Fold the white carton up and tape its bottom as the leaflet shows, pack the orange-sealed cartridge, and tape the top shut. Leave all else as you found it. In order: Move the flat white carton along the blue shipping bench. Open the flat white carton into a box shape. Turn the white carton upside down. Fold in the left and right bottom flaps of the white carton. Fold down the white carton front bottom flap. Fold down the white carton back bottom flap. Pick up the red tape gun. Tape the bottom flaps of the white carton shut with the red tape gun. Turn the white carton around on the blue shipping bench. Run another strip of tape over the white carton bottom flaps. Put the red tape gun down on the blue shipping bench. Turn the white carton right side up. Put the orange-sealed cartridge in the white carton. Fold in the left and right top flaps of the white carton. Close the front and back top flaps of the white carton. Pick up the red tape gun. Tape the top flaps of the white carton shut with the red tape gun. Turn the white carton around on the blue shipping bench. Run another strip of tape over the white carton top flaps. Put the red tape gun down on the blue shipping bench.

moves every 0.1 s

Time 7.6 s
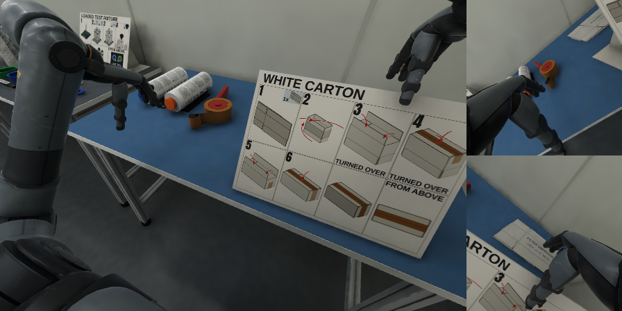C543 R580541343501600500542500591096t517487622i529606624m506607625r482607621e614528251 L442566360500600500457500410096t517513622i529394623m506393625r482393621e401591295 E525543

hold
R500499500 L500499500
R500495500e500495500 L500495500e500495500
R500490500e500490500 L500491500e500491500
R500486499e500486500 L500487499e500487499
R500483499e500483500 L500483499e500483499
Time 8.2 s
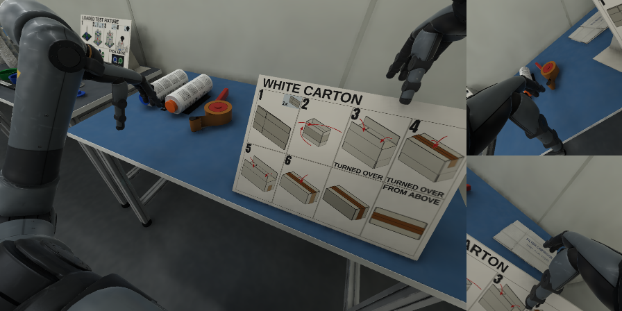C543 R580541343501600500542500591096t517487622i529606624m506607625r482607621e614528251 L442566359500600500457500410096t517513622i529394623m506393625r482393621e401590295 E525543

R500479500e500480500 L500478500e500479500
R500475500e499477500 L500475500e500476502
R500474500e499477501 L500474500e500476503
R500476500e499478500 L500476500e500477501
R500478500e500478500 L500478500e500478500
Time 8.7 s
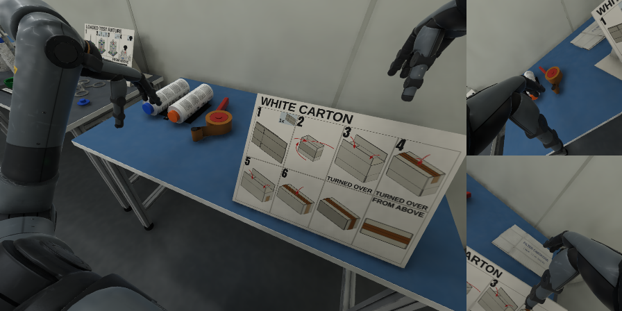C543 R580539343501600500542500591096t517487622i529606624m506607625r482607621e613528251 L442565360500600500457500410096t517513622i529394623m506393625r482393621e401589296 E525543

R500479500e500478499 L500479500e500479500
R500480499e500480499 L500480500e500480500
R500480499e500481500 L500480500e500480500
R500481500e500481500 L500480500e500480500
R500481500e500481500 L500481500e500481499
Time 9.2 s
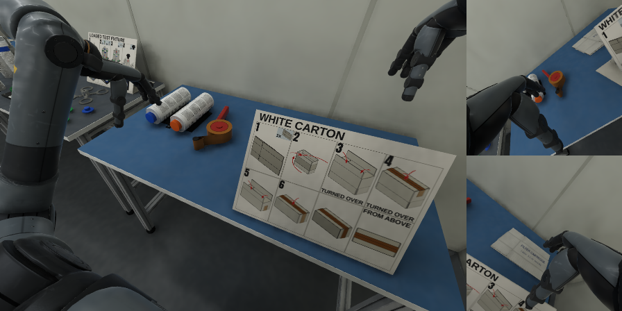C543 R580539343501600500542500591096t517487622i529606624m506607625r482607621e613528251 L442564360500600500457500410096t517513622i529394623m506393625r482393621e401589296 E525543

R500480500e500480500 L500480500e500481500
R500480500e500480500 L500480499e500480500
R500481500e500481500 L500481499e500481500
R500482500e500482500 L500482500e500482500
R500481500e500481500 L500481500e500481500
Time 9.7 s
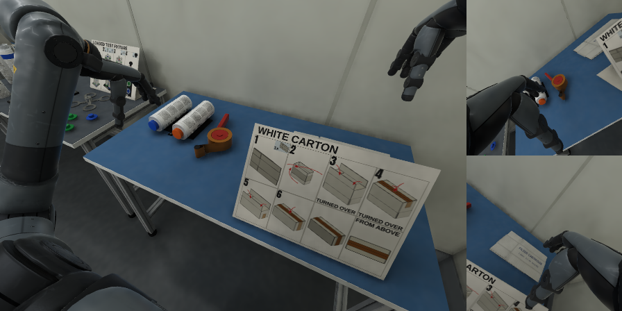C543 R580539343501600500542500591096t517487622i529606624m506607625r482607621e613528251 L442564360500600500457500410096t517513622i529394623m506393625r482393621e401589296 E525543

R500482500e501481500 L500482500e500481499
R500479499e500479500 L500479500e500479500
R500479499e500480500 L500479500e500480500
R500480500e500480500 L500480500e500480500
R500480500e500480500 L500480500e500480500
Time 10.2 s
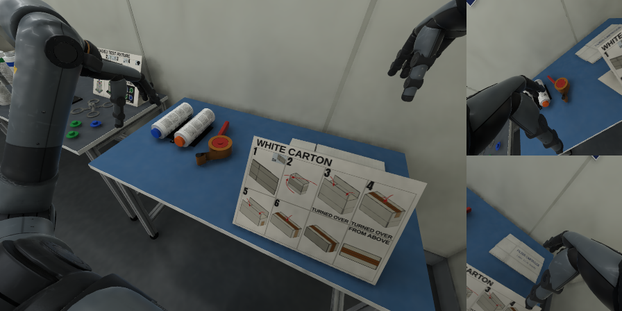C543 R580539343501600500542500591096t517487622i529606624m506607625r482607621e613527251 L442565360500600500457500410096t517513622i529394623m506393625r482393621e401588296 E525543

R500480500e500480500 L500480500e500480500
R500481500e500481500 L500481499e500481500
R500482500e500481500 L500482499e500482500
R500481500e500481500 L500481500e500482500
R500480499e500481500 L500480500e500481500
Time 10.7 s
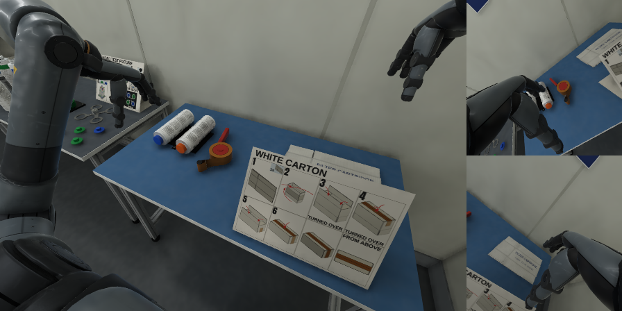C543 R580539343501600500542500591096t517487622i529606624m506607625r482607621e613527251 L442564359500600500457500410096t517513622i529394623m506393625r482393621e401589296 E525543

R500482499e501482500 L500482500e500482499
R500486500e502483499 L500486500e500484496
R500491500e501488499 L500491500e500489497
R501495500e501494499 L500496500e500495499
hold
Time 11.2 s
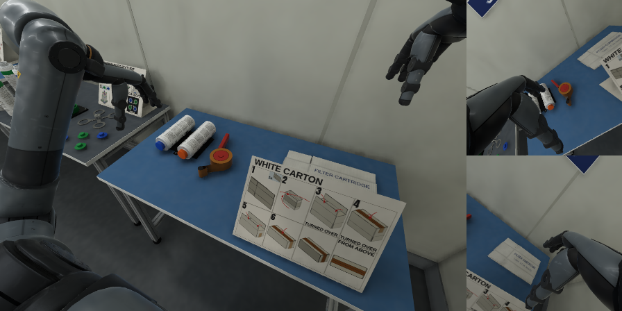C543 R581541343501600500542500591096t517487622i529606624m506607625r482607621e614528251 L442566360500600500457500410096t517513622i529394623m506393625r482393621e401591295 E525543

hold
hold
hold
L500499499
E489503
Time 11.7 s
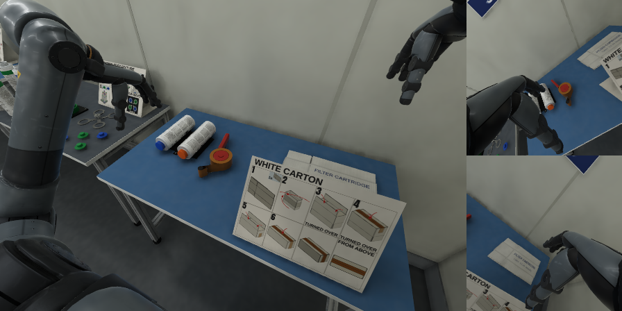C543 R580541343501600500542500591096t517487622i529606624m506607625r482607621e614528251 L442566359500600500457500410096t517513622i529394623m506393625r482393621e401590295 E525543

R500500500 E464510
E434519
E414525
E415525
E438519
